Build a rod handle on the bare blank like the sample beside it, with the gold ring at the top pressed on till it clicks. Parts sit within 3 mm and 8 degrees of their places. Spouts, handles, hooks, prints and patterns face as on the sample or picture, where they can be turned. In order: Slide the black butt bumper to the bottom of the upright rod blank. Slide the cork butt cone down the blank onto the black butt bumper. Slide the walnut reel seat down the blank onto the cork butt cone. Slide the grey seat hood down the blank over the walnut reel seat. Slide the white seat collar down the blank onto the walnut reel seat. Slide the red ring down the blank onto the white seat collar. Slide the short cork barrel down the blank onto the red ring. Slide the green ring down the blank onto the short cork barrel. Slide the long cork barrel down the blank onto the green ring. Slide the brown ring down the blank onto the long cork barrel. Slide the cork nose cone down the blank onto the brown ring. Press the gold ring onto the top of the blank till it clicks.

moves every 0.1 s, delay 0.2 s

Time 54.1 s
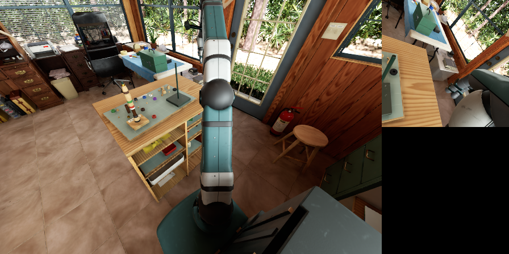C545 R511553435499600500500500600096t515488623i521606624m504606625e517549331

hold
Rm500498500
Ri498500500m500481499
Ri496500500m500456485
Ri495500500m501445462
Rm502460457
Ri498500500m502483469
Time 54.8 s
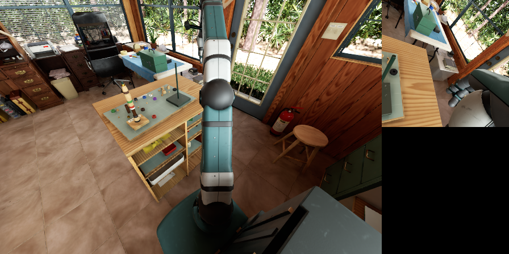C545 R511553435499600500500500600086t515488623i518605624m504572617e517549331

Rm501496487
Rm500499493
hold
Rm500500497 B500500502
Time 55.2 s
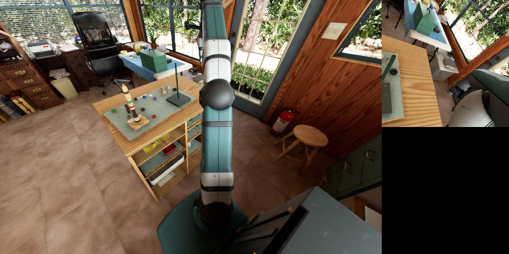C545 R511553435499600500500500600072t515488623i516605624m506544578e517549331

B500500509
B500500518
B500500528
R499500500 B500500536
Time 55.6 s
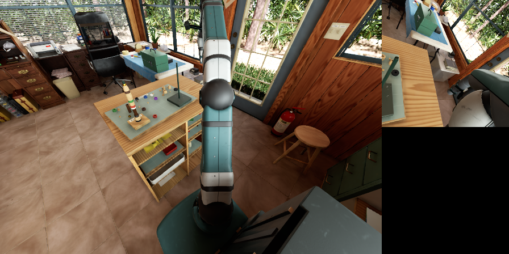C545 R511553435499600500500500600072t515488623i516605624m506544575e517549331

B500500544
B500500551
B500500558
R499500500 B500500564
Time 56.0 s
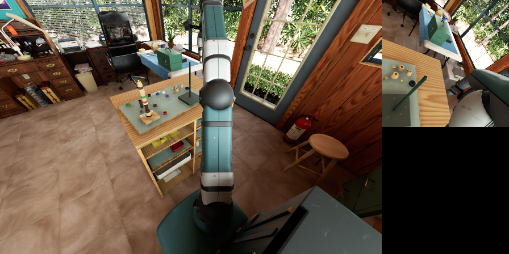C545 R511553435499600500500500600072t515488623i516605624m506544575e518549331

B500500569
B500500573
B500500577
B500500579
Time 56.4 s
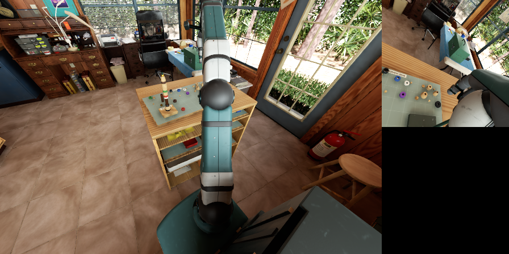C545 R511553435499600500500500600072t515488623i516605624m506544575e518549331

R499500499 B500500581
B500500582
B500500581
R500499500 B500500579
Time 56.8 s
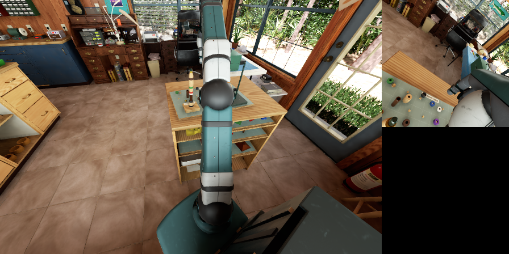C545 R511553435499600500500500600072t515488623i516605624m506544575e518549331

B500500577
B500500575
B500500570
R500500500 B500500564
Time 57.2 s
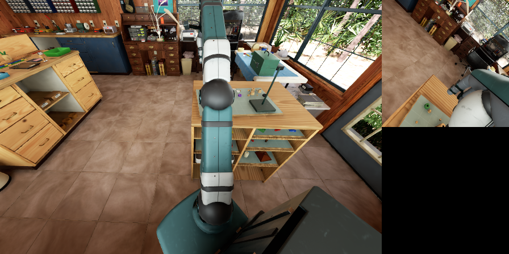C545 R511553435499600500500500600072t515488623i516605624m506544575e518549331

B500500558
R500500500 B500500551
B500500544
R501500500 B500500536
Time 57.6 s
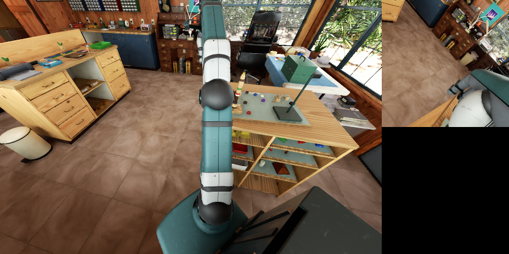C545 R511553435499600500500500600072t515488623i516605624m506544575e518549331

B500500528
B500500519
B500500509
R501500500 B502500502
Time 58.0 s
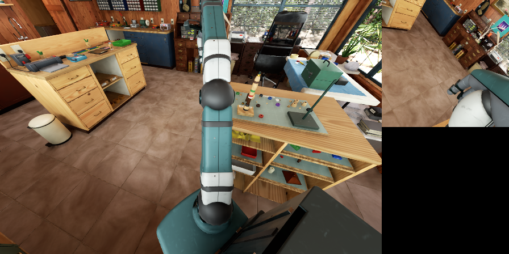C545 R511553435499600500500500600072t515488623i516605624m506544575e517549331

B509500500
B519500499
B529500499
B538500499
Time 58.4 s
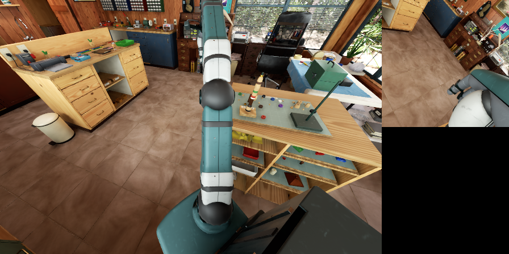C545 R511553435499600500500500600072t515488623i516605624m506544575e517548330

R500500501 B547500499
B554500499
B559500499
B563500499
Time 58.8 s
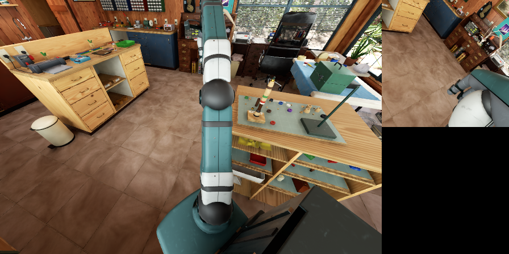C545 R511553435499600500500500600072t515488623i516605624m506544575e518549329

B566500499
B568500499
B568500499
B566500499
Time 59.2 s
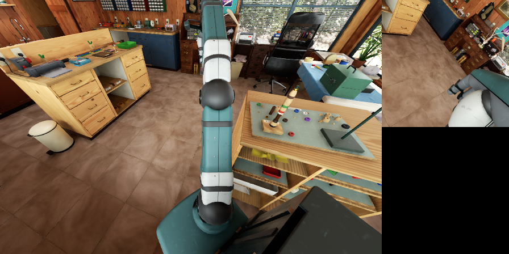C545 R511553435499600500500500600072t515488623i516605624m506544575e519549328

B563500500
B558500500
B552500499
B545500499
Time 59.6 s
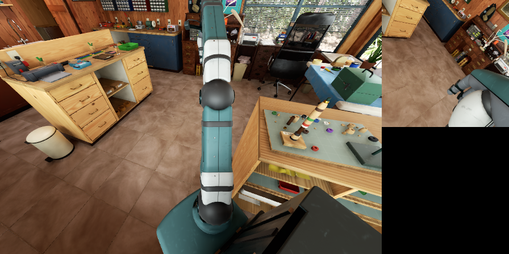C545 R511553435499600500500500600072t515488623i516605624m506544575e519549328

B537500499
B528500500
B519500500
hold
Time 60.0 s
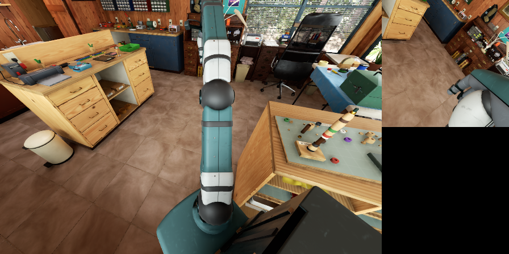C545 R511553435499600500500500600072t515488623i516605624m506544575e518549330

B503500498
B505500495
B511500491
B517500486
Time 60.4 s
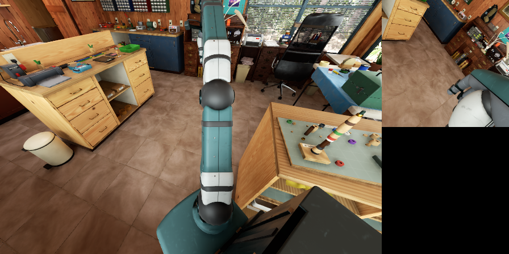C545 R511552435499600500500500600072t515488623i516605624m506544575e516549331

B522500481
B527499477
B531499473
B536499471
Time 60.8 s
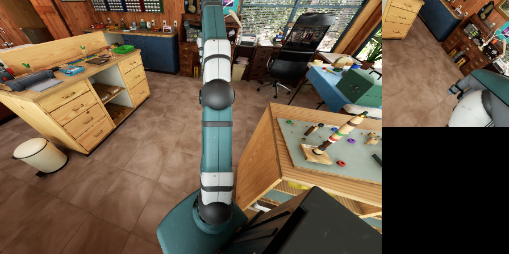C545 R511553435499600500500500600072t515488623i516605624m506544575e517549330

R501500500 B540499468
B545499463
B549498459
B552498455
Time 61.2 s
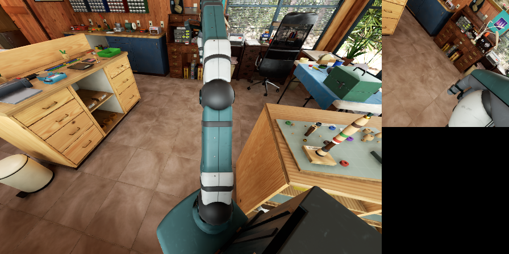C545 R512553435499600500500500600072t515488623i516605624m506544575e517549329

B556497453
B559497451
B562497450
B565497447
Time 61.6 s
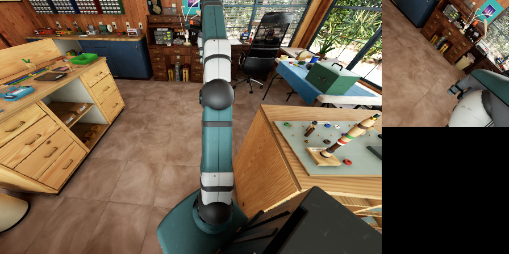C545 R512553435499600500500500600072t515488623i516605624m506544575e517549328

B567496444
R501501501 B569496442
B571496442
B573496441
